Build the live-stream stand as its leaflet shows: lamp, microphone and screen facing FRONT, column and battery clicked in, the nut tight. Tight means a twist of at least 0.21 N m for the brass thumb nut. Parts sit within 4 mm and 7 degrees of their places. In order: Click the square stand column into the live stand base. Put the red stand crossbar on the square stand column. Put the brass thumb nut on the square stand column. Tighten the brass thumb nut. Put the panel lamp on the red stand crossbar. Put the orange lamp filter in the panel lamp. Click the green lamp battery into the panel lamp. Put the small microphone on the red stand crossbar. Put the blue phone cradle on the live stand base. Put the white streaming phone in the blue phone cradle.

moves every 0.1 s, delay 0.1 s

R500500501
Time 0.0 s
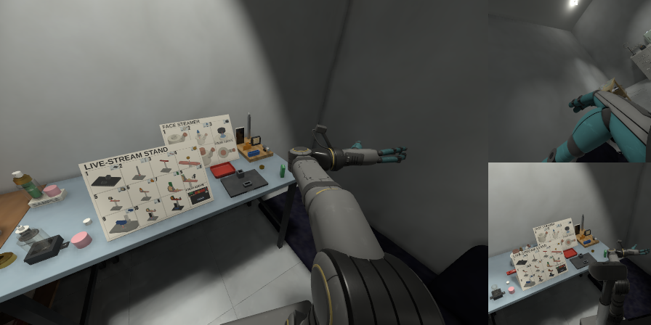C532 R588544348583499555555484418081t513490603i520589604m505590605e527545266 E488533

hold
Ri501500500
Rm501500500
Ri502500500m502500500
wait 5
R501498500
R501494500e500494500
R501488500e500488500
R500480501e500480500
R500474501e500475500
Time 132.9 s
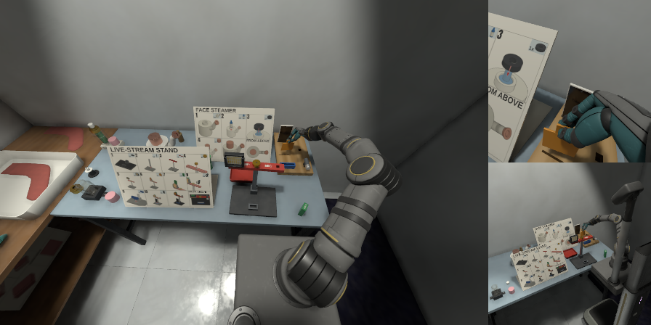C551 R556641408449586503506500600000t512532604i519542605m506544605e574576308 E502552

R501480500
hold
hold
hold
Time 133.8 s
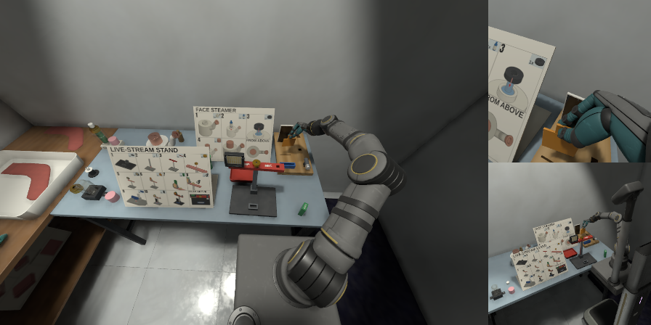C551 R557635408448586503506500600000t512532604i520542605m506544605e573572305 E502552

R499497496501500500500 B450501500
R500498498 B447501500
B452501500
B463501500
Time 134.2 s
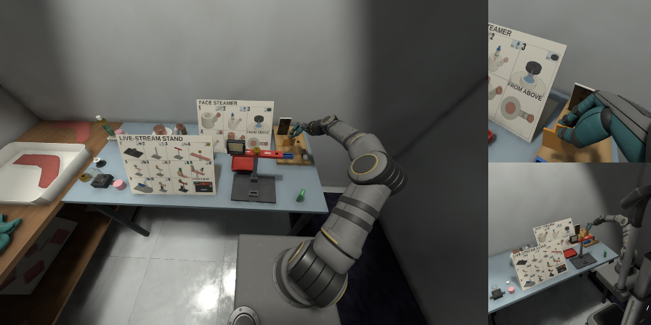C551 R557634408448586503506500600000t512532604i520542605m506544605e573572306 E502552

B479500500
hold
hold
hold
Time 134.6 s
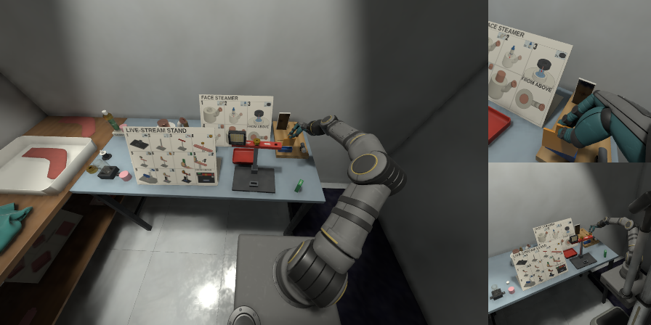C551 R557634409448586503506500600000t512532604i520542605m506544605e573572307 E502552

hold
hold
hold
R499499500
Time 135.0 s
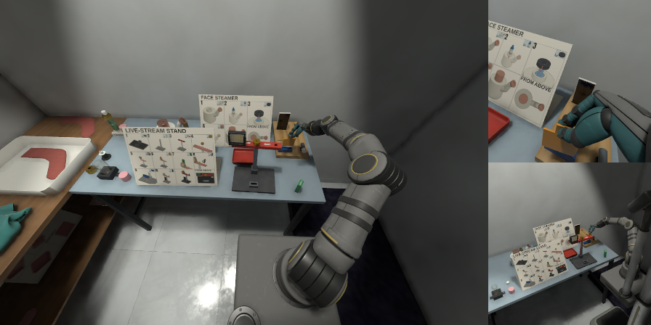C551 R557634408448586503506500600000t512532604i520542605m506544605e573572306 E502552

R495492499
R488484497500501500500
R479470493
R471458489500502500500
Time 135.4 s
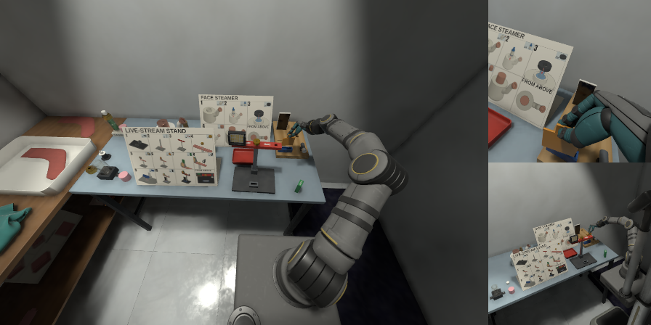C551 R555633408448586503506500600000t512532604i520542605m506544605e572571306 E502552

R465448485499502500500
R461443483499502500500
R458442481499502500500
R456443479499502500500
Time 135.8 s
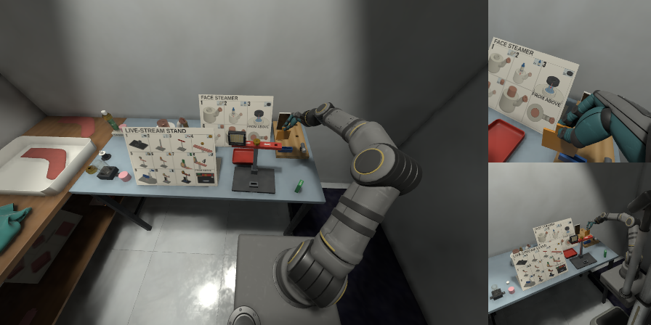C551 R544616403449586504509500600000t512532604i520542605m506544605e566559300 E502552

R454445477
R452446477499502500500
R449449476499502500500
R446452476499502501500
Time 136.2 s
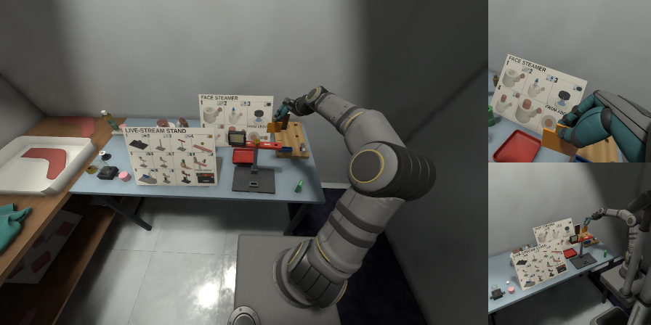C551 R531601397449586505511501599000t512532604i520542605m506544605e555549292 E502552

R443457475500502501500
R441462475500503501500
R438469474499503500500
R437476474499504500500
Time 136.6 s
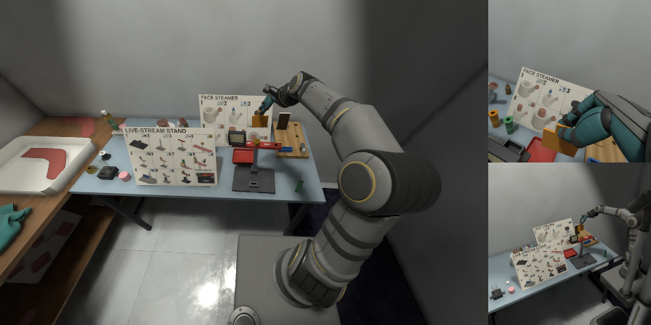C551 R511585389448585506514501599000t512532604i520542605m506544605e545542283 E502552

R441488475499505500500
R450499478499505501500
R466509485499504501500
R481515491499503501500
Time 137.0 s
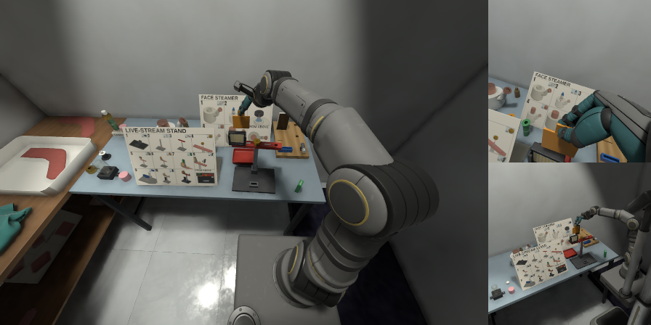C551 R493581381449585508519502598000t512532604i520542606m506544605e538540277 E502552

R493513497
hold
hold
hold
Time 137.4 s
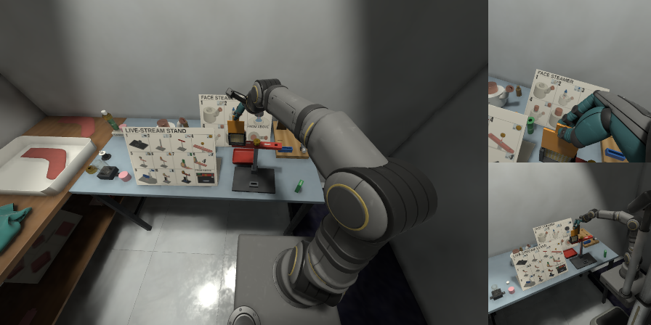C551 R489585380448585509521503598000t512532604i520542606m506544605e536540276 E502552

hold
hold
hold
hold
R502500501
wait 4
R501502499502501499500
R501504498504501498500
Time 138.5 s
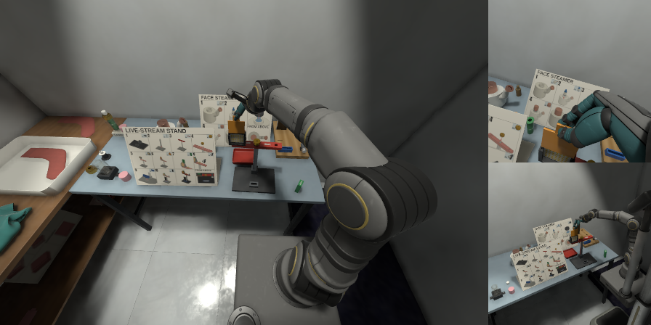C551 R490585380448585509521503598000t512532604i520542606m506544605e537540276 E502552

R501506498505501498500
R501508499
R501507501t504511496i499497498
R501507501
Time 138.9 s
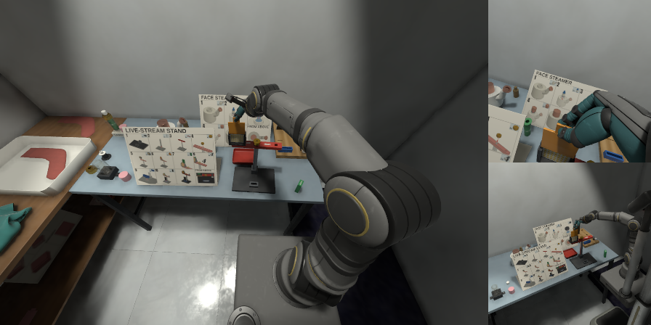C551 R490587380450586513522498598000t512532604i520542606m506544605e536540274 E502552

R501506501
R501505500t503510497
R501503500
hold
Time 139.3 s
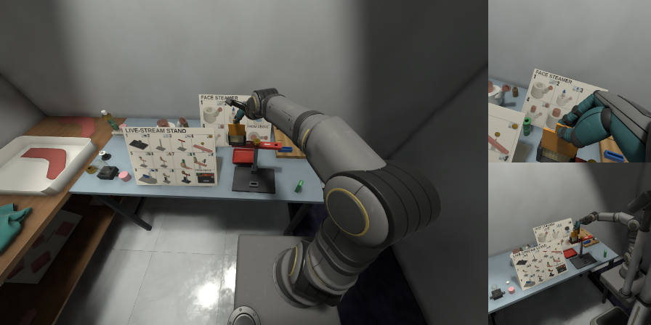C551 R490589380450586513522498598000t513532604i520542605m506544605e536540274 E502552

hold
hold
R501506501
R501513501
R500520501
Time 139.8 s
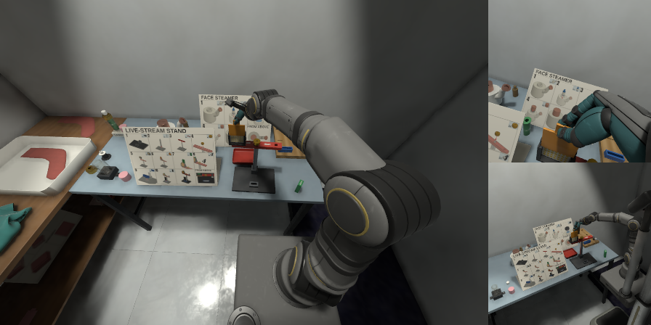C551 R490590380450586513522498598000t513531604i520542605m506544605e536540274 E502552

R500523500499501500500
R500522500
R500520500
R501516500
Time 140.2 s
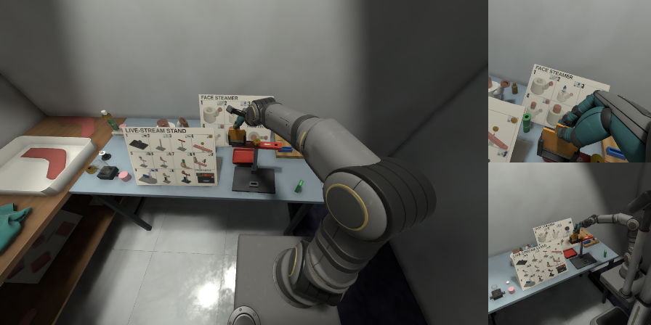C551 R490596380450586513523498597000t513531604i520542605m506544605e536540276 E502552

R501512500t502511496i499498498
hold
hold
R501501501
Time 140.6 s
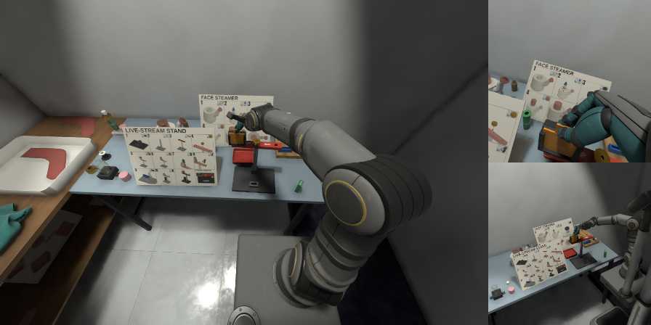C551 R490601380450586513523499597000t513532604i520542605m506544605e537540277 E502552

R501501501
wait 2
R501501500t501505498i500499499m500498499
R501500499t499500500i500501500m500499500
Rt500499500m500501500
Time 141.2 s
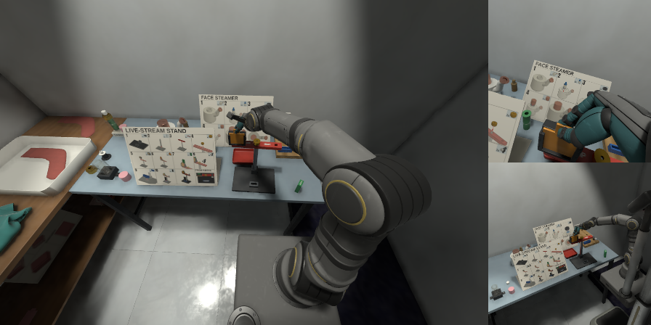C551 R490601380450586513523499597000t513531604i520542605m506544605e537540278 E502552

Rt500499500i500502501m500502500
Rt500499500i500503501m500503500
R501498500t500498500i500506502m500504500
R500490500t501493500i500513500m500508500
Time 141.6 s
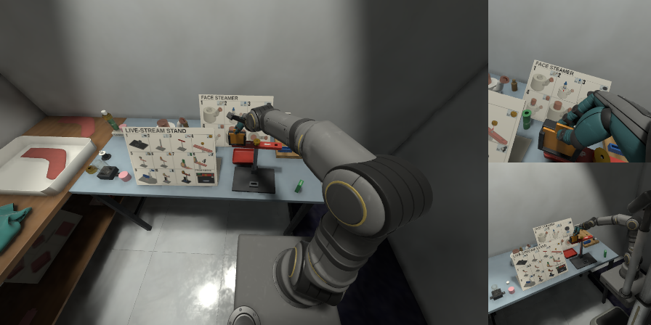C551 R490601379450586513523499597004t512529604i520544606m506546605e536540277 E502552

R501481500500500499500t501498500i500507500m500502500
R503470500500500498500t500494500i501510500m500506500
R510465499499501495500t500491500i500510499m500509500
R527469498497504490500t500485500i500514499m500515500
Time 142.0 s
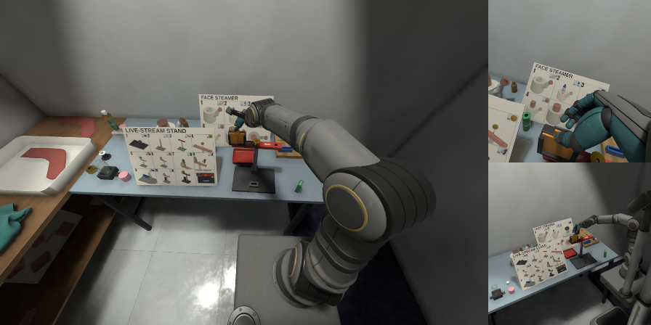C551 R490595379451586513523499597017t513524604i520554607m506553605e536540276 E502552

R545479496496506484500t500482500i500516499m500517500
R558496494494507480500t500485500i500515499m500515500
R564511492493508478500t500492500i500509500
R564524490492508478500
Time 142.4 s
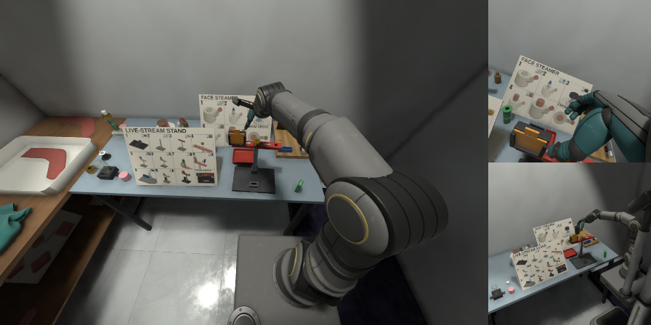C551 R504589378467594511528498596054t513505605i520572605m506572605e535539272 E502552

R562532489492508478500
R559538487492508478500
R556542485492508479500
R553545484492507480500
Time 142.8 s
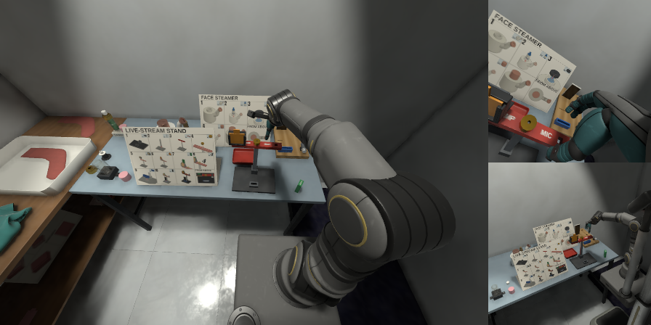C551 R521598375488599506535499593058t513504605i520574606m506574605e535539270 E502552

R551547484491507481500
R549550483491507482500
R548552482491507483500
R545554481492506484500
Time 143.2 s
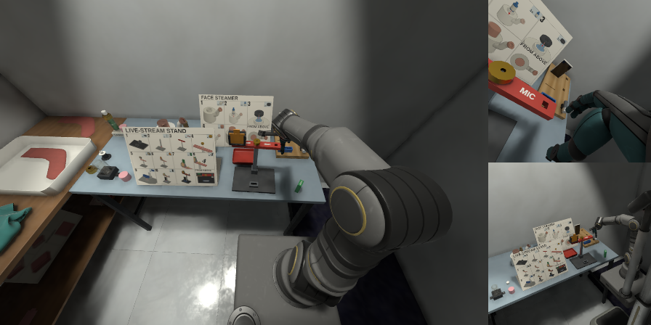C551 R540615368511599495544500590058t513504605i520574606m506574605e537539273 E502552

R543556481492506485500e515507526
R540559481492505485500
R537560481492505486500
R532559482493505488500
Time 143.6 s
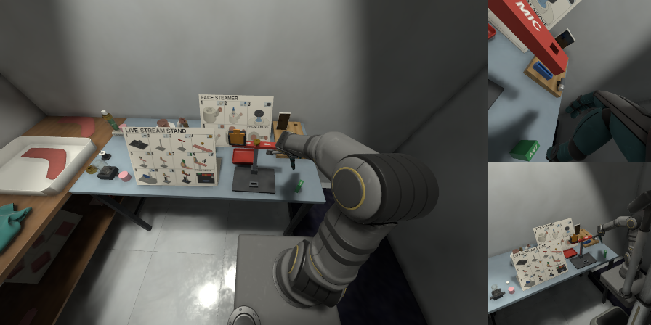C551 R555633362527595485550500587058t513504605i520574606m506574605e541541280 E502552

R527556483494504489500
R521547487495503491500
R515535490496502494500
R509521494498501496500
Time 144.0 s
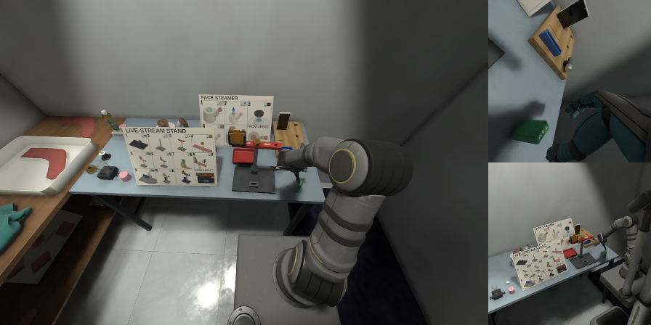C551 R563650356536590477553500585058t513504605i520574606m506574605e545546292 E502552

hold
hold
hold
hold
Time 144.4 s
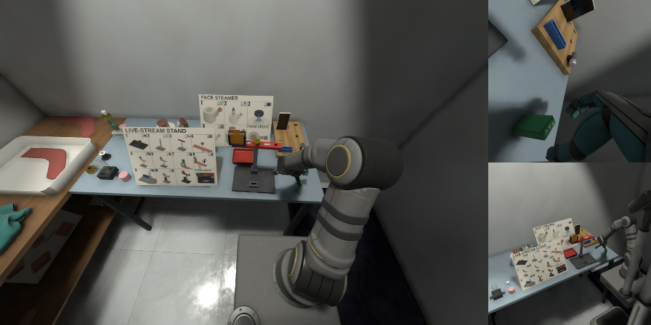C551 R565653355539589476554500584058t513504605i520574606m506574605e546549296 E502552

R500507501t500503500i500499500m499498500
R500513501i500500499
R500520501t500508500i500498500m500496500
R500522500500500501500t500504500i500497500m500496500
R500520500t500504500i500494500m500495500
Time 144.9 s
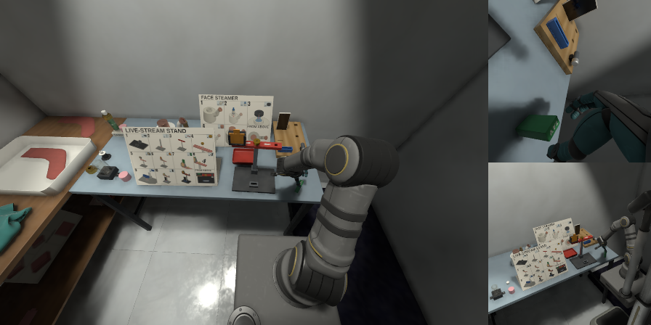C551 R565657355539589475554500584053t513507605i520574605m505572605e547550298 E502552

R501515500t500504500m500495500
R501509500i500495500m500495500
Rt500504500i500495500m500495500
Rt500504500i500495500m500495500
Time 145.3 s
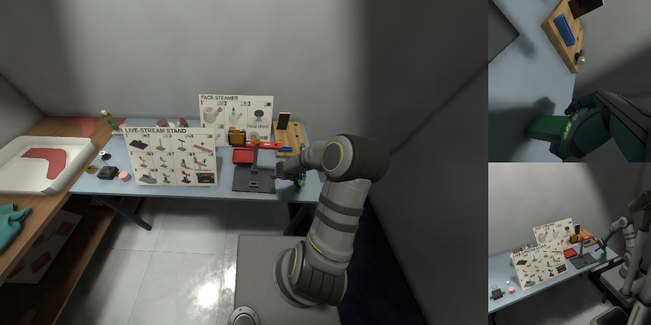C551 R565662355538589475554500584042t513512605i520568605m505566605e548553302 E502552

Rt500504500i500495500m500495500
Rt500504500i500495500m500495500
Rt500499500i500495500m500501500
Rt500501500i501500500m500499500
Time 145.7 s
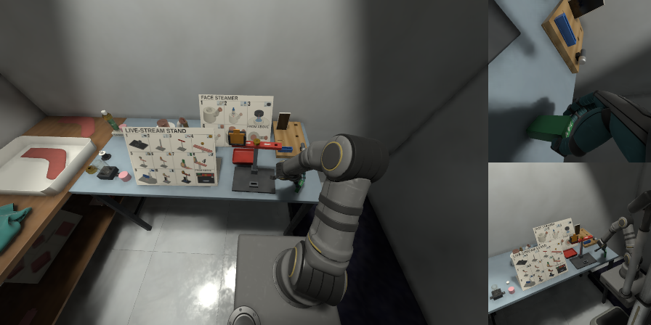C551 R565663355538589476554500584034t513515605i520562605m505561605e548553302 E502552

Rt500507499i500499500m500497499
R500499500t501514497i499496499m500494498
R500497500t501516497i499494499m500493498
R500493501t501514497
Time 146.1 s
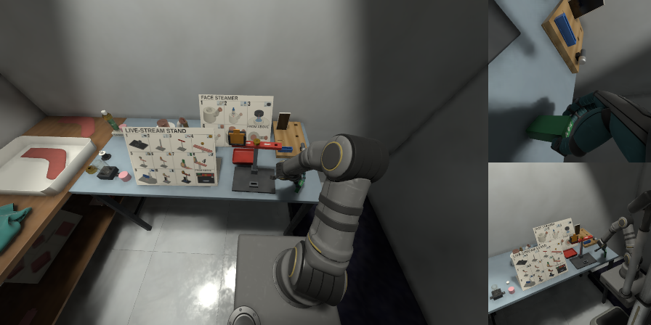C551 R565663355538589476554500584032t513516605i520561605m505561605e548553302 E502552

R501489500i499493498m500492498
R501486500
R501485500
hold
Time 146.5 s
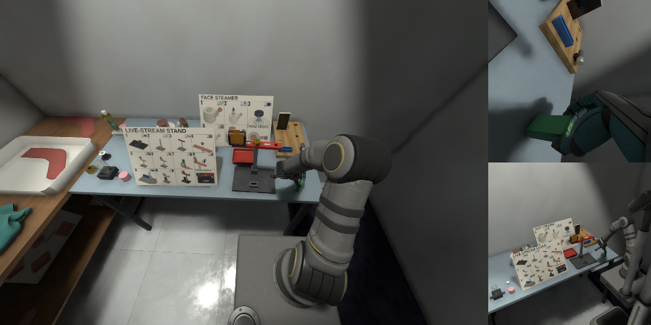C551 R565660355538589476554500584031t513517604i520561605m506561605e547552300 E502552

hold
R500497500
hold
R500499500
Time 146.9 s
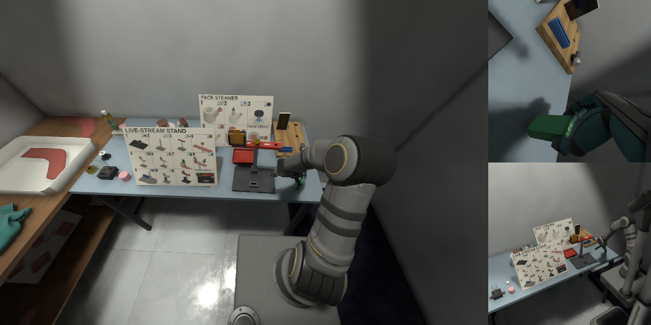C551 R565657355538589476554500584031t513517604i520561605m506560605e547551298 E502552

hold
hold
R498491503500497500500
R496482506500492500500
R492467511500486500500
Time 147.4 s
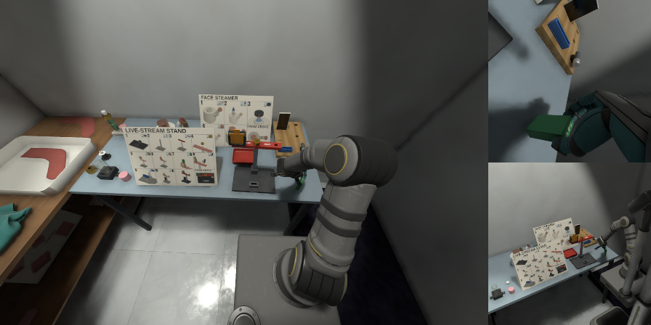C551 R564656355538589476553500585031t513517604i520561605m506560605e547550298 E502552

R489457514500480500500
R487449517499477500500
R487446519499475499500
R486445521500474499500
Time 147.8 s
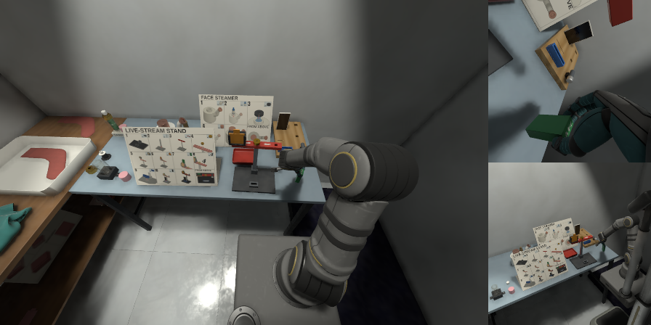C551 R562645359542589483537500593031t513517604i519561605m506560605e544545289 E502552

R486445522500474500500
R485445523500474500500
R484444524500474500500
R482445525501473500500
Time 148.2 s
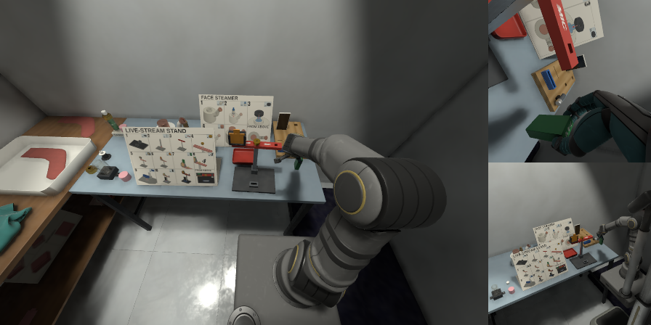C551 R556626367545589496507501600031t513517604i519561605m506560605e540541278 E502552

R480445525501473500500
R477446525501473499500
R473446525500474499500
R468447525500474499500
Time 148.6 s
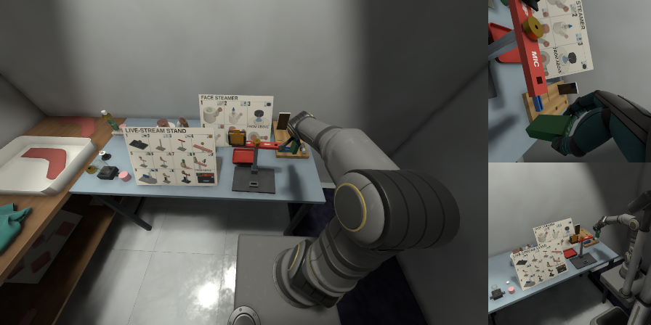C551 R550609375545589510478500598031t513517604i519561605m506560605e538539272 E502552

R462449523500473500500
R456452521500473500500
R451455518500473500500
R446459516500473500500
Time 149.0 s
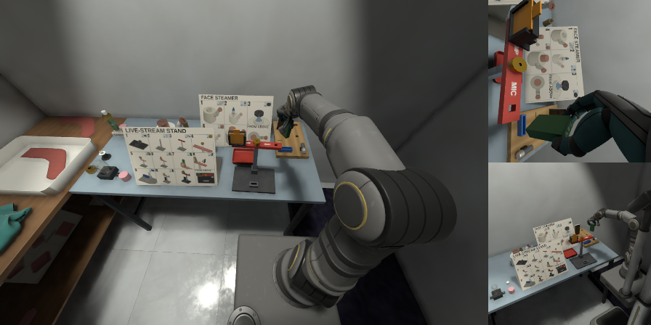C551 R540594382542589520455501589031t513517604i519561605m506560605e538539273 E502552

R443464513500474500500
R441470509500474501500
R441476506501474501500e507506519
R443482502501474501500e507506520
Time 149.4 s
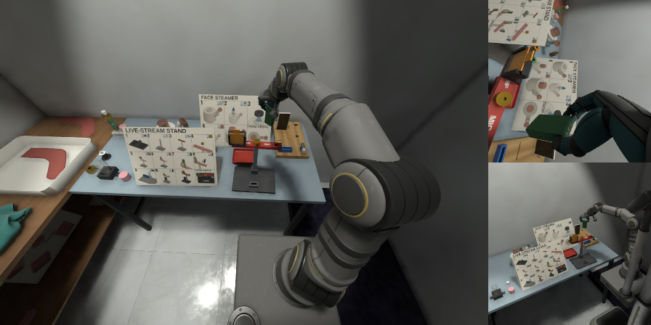C551 R519581387533589532429501570031t513517604i519561605m506560605e539541278 E502552

R447489500501474500500
R451496499500474500500
R456502498500474500500
R463508497500474501500
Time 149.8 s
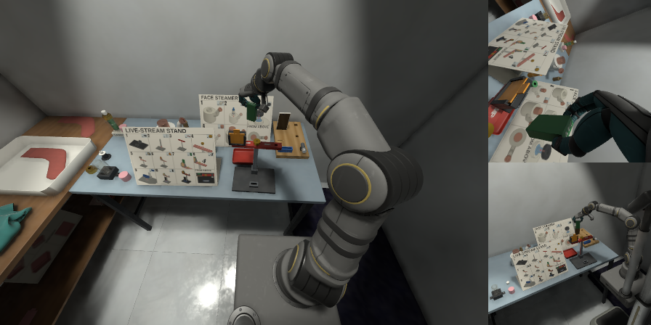C551 R502578388523588541412501547031t513517604i519561605m506560605e542543285 E502552

R470512496501474501500
R478516497501474501500
R485517497501476501500
R491518498500482501500
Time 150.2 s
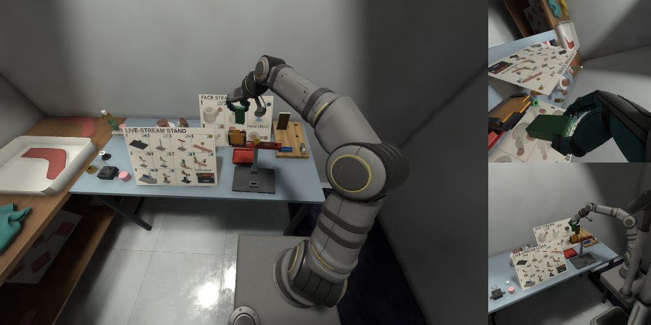C551 R492582387510588546402501520031t513517604i519561605m506560605e544545291 E502552

R496517499500489500500
R499513500500494500500t500514497i500494499
hold
hold
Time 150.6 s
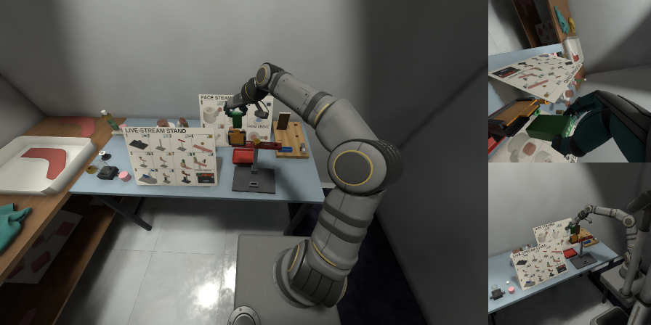C551 R490587387504588547400500507031t513517604i520561605m506560605e547548294 E502552

hold
hold
R501503498
R501508497500501500500
R501514497
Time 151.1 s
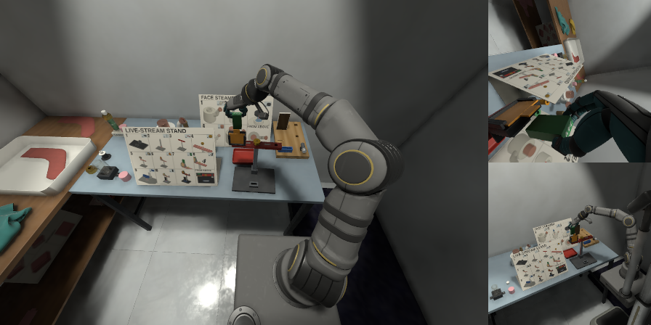C551 R490588386503588547400500507031t513517604i520561605m506561605e547548295 E502552

R501517498
R501518499
R501516500
R501511500
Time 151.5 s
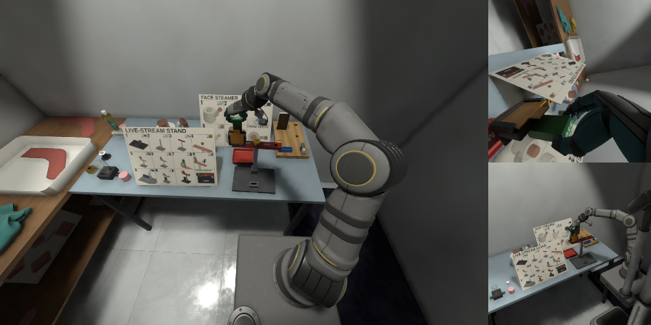C551 R490593386504588547400500508031t513517604i520561605m506561605e548548294 E502552

hold
R501502500
hold
hold
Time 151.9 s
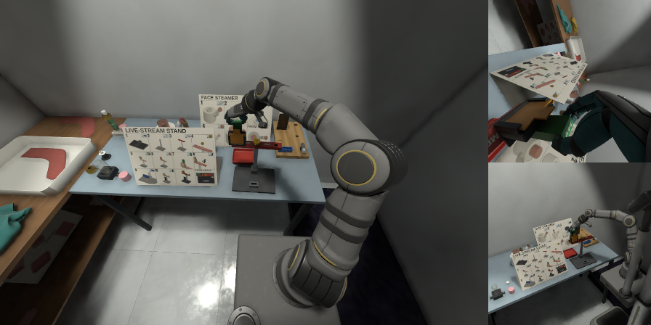C551 R490596386504588547400500507031t513517604i520561605m506561605e548548294 E502552

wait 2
R500501500500500501500
R500504501
R500505501
R501505501
R501505500
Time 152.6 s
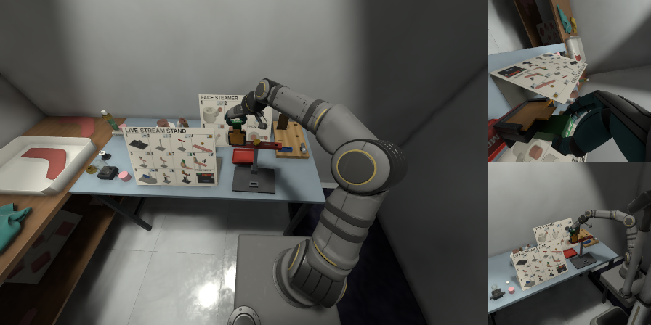C551 R490597386503588547400500508031t513517604i520561605m506561605e549548295 E502552

R501505500
hold
hold
hold
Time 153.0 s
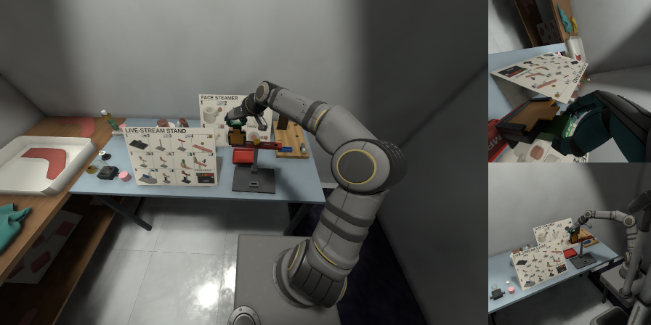C551 R490598386503588547400500508031t513517604i520561605m506561605e549549295 E502552

hold
R501504500t501517496i499492499m499490497
R501508500t502526492i499488498m499486495
R501510500t503529490i499486497m499485494
R501510500t503530490m499484494
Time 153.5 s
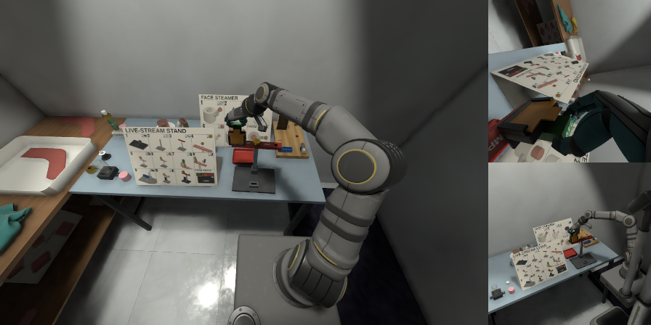C551 R490599386503588547400500508031t513517604i520560605m505560605e549549295 E502552

R501510500i498486496
R501509501
R501509500
R501510501
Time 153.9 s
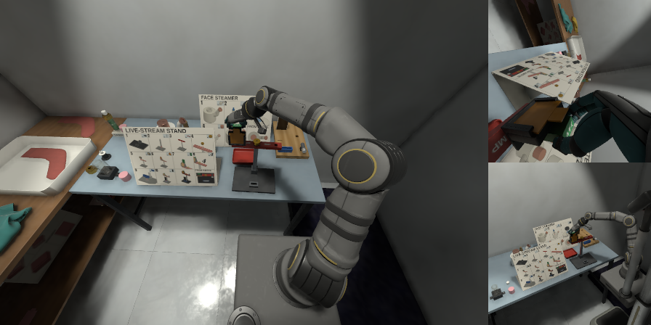C551 R490601386503588547400499508030t512518604i520560605m505560605e549549295 E502552

R501511501
R501513501
R501512501
R501511501
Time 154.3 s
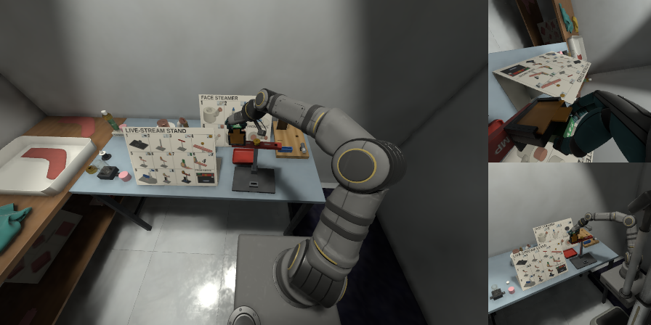C551 R489603386503588548400499508030t511517604i519560605m504560605e550549296 E502552

hold
R501510501m500485495
R501507501
R501504501
R501501501
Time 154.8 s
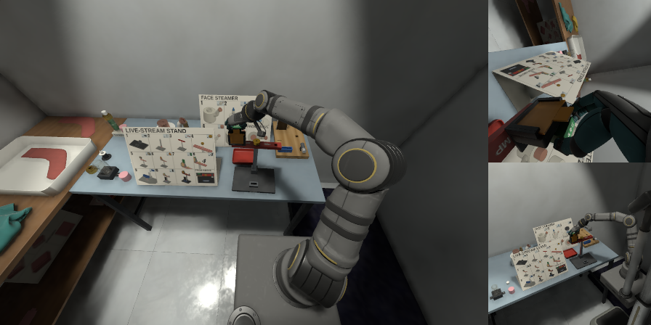C551 R489604386503588548400499508030t510517604i519560605m504560605e550549296 E502552

R501498501
R501496501
R501495501
R501495501
